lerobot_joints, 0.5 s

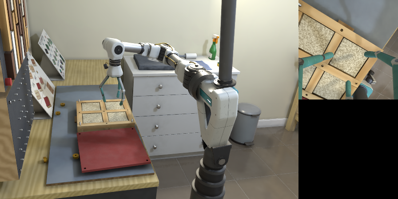R joints 98 89 -78 109 -86 102 20, 414 -442 93, 0 0 -100, -100 -1 0, 94, tips 0 -50 200, 47 27 199, -48 28 199. Torso joints 240. Base. Camera 615 977 784, -24 -87 -43, -97 24 7
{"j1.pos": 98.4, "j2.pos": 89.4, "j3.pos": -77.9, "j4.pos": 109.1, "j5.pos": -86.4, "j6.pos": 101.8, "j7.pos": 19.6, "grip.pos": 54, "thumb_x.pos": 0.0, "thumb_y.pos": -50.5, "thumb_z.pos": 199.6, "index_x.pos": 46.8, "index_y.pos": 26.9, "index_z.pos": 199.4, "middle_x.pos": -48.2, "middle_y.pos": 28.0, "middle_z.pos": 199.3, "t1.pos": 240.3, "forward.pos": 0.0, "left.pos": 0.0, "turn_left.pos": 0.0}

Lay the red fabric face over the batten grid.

{"j1.pos": 99.9, "j2.pos": 81.9, "j3.pos": -75.8, "j4.pos": 115.2, "j5.pos": -83.2, "j6.pos": 104.5, "j7.pos": 33.8, "grip.pos": 28, "thumb_x.pos": 0.0, "thumb_y.pos": -26.3, "thumb_z.pos": 199.6, "index_x.pos": 26.7, "index_y.pos": 15.0, "index_z.pos": 199.5, "middle_x.pos": -28.1, "middle_y.pos": 16.2, "middle_z.pos": 199.3, "t1.pos": 242.7, "forward.pos": 0.0, "left.pos": -0.1, "turn_left.pos": 0.0}
